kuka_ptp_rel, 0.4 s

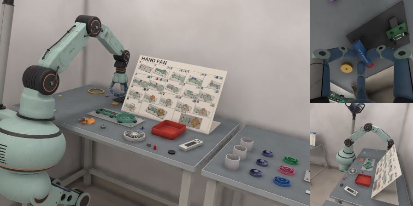R joints 2 36 81 0 53 66, 558 -17 32, 0 0 -100, 38 -92 0, 22, tips 0 -18 132, 17 10 133, -16 8 132. Torso joints 168. Base. Camera -1092 -1137 646, 84 44 -30, 49 -87 9

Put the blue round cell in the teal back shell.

PTP_REL {A1 2.56, A2 -8.19, A3 13.58, A4 0.70, A5 -5.52, A6 -5.00}
GRIP(6.7)
